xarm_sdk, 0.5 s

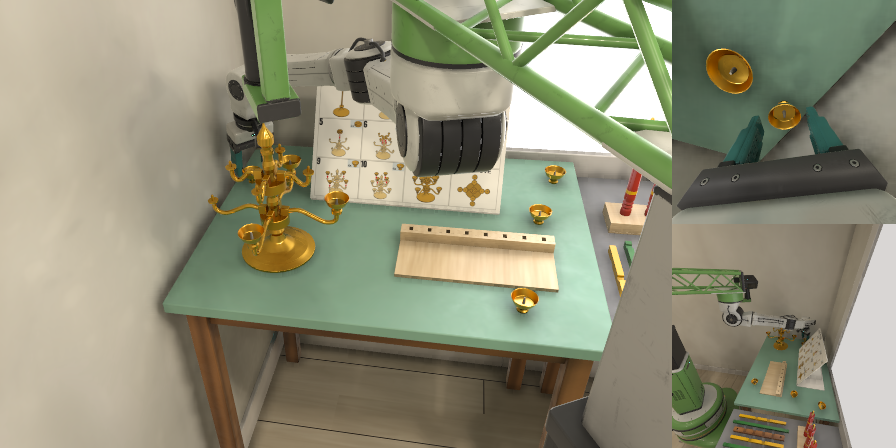R 995 154 48, 20 5 -98, -25 97 0, 61. Base. Camera -251 315 765, 78 -23 -59, -31 -95 -4
arm.set_servo_cartesian([994.7, 153.9, 48.1, -179.7, 11.9, -165.3])
arm.set_gripper_position(549)
base.move(0.0, 0.0, 0.0)

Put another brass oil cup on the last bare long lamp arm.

arm.set_servo_cartesian([997.5, 155.2, 31.9, -179.7, 12.0, -165.3])
arm.set_gripper_position(187)
base.move(0.1, 0.1, 0.0)
